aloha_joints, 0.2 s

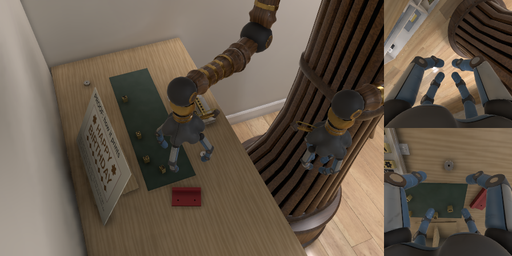R joints -32 13 4 91 -1 -105 -15, 563 22 887, -1 0 -100, 74 68 -1, 131, tips 0 -80 179, 70 0 179, 0 71 179, -71 0 179. L joints -5 -50 1 138 1 -87 94, 177 241 874, 0 0 -100, -1 -100 0, 34, tips 0 27 179, 27 0 179, 0 -27 178, -27 0 179. Torso joints 557. Base. Camera 826 639 1844, -27 -57 -78, -91 42 0
[-0.087, -0.872, 0.022, 2.400, 0.018, -1.525, 1.634, 0.17, 0.000, 0.027, 0.179, 0.027, 0.000, 0.179, 0.000, -0.027, 0.178, -0.027, 0.000, 0.179, -0.557, 0.228, 0.072, 1.593, -0.016, -1.831, -0.262, 0.67, 0.000, -0.080, 0.179, 0.070, 0.000, 0.179, 0.000, 0.071, 0.179, -0.071, 0.000, 0.179, 0.557, 0.000, 0.000, 0.000]

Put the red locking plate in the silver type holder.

[-0.087, -0.872, 0.023, 2.400, 0.019, -1.525, 1.634, 0.18, 0.000, 0.027, 0.179, 0.027, 0.000, 0.179, 0.000, -0.027, 0.179, -0.027, 0.000, 0.179, -0.580, 0.337, 0.017, 1.441, -0.008, -1.780, -0.383, 0.60, 0.000, -0.071, 0.179, 0.065, 0.000, 0.179, 0.000, 0.066, 0.179, -0.066, 0.000, 0.179, 0.557, 0.000, 0.000, 0.000]
